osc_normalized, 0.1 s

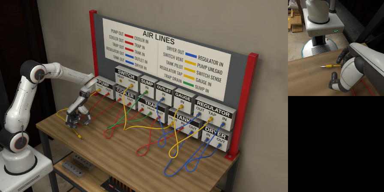R 472 -24 60, -6 -38 -92, -72 65 -22, 22, tips 24 36 154, 24 97 156, 9 62 105, -14 57 93, -31 55 85. Base. Camera -508 -1279 1251, 67 52 -53, 62 -79 0

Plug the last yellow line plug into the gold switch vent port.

[-0.020, -0.013, -0.016, -0.029, 0.086, 0.137, 0.67, 0.000, 0.000, 0.000, 0.000, 0.000, 0.000, 0.000, 0.000, 0.000, 0.000, 0.000, 0.000, 0.000, 0.000, 0.000, 0.000, 0.000, 0.000]
